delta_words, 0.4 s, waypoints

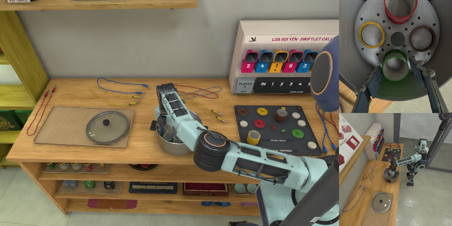R -33 934 723, 0 100 0, 82 0 -58, 66. Base. Camera 1006, -2 73 68, 100 3 0

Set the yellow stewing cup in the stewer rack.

R right 13 up 70 near 1 ccw 4
